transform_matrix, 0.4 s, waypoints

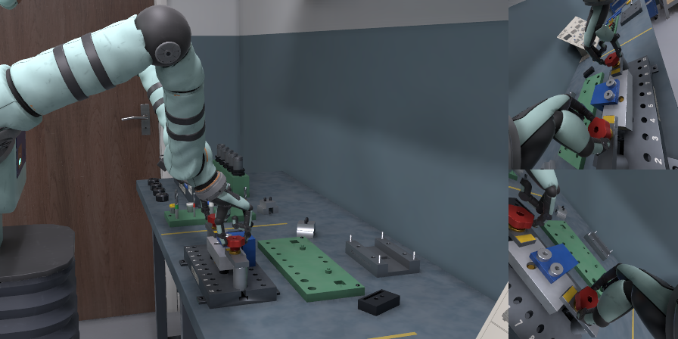R 485 -85 115, 0 0 -100, 100 10 0, 19, tips 12 17 105, 13 59 105, 6 37 54. L 483 89 115, 0 1 -100, -72 69 1, 19, tips 14 -17 104, 12 -60 105, 6 -37 54. Base. Camera 205 -1237 500, 26 94 -20, 96 -27 -1
right matrix: -0.095 0.995 -0.001 0.485 0.995 0.095 0.003 -0.085 0.003 -0.001 -1.000 0.115; gripper: 0.019; thumb: 0.012 0.017 0.105; index: 0.013 0.059 0.105; middle: 0.006 0.037 0.054
left matrix: -0.690 -0.723 0.001 0.483 -0.723 0.690 0.010 0.089 -0.007 0.006 -1.000 0.115; gripper: 0.019; thumb: 0.014 -0.017 0.104; index: 0.012 -0.060 0.105; middle: 0.006 -0.037 0.054
base: 0.000 0.000 0.000

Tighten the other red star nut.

right matrix: 0.586 0.810 -0.002 0.484 0.810 -0.586 -0.003 -0.085 -0.003 0.000 -1.000 0.115; gripper: 0.004; thumb: 0.014 0.030 0.101; index: 0.014 0.048 0.102
left matrix: -0.996 -0.086 0.001 0.484 -0.086 0.996 -0.004 0.088 -0.001 -0.004 -1.000 0.115; gripper: 0.004; thumb: 0.014 -0.029 0.102; index: 0.015 -0.048 0.102; middle: 0.006 -0.037 0.053
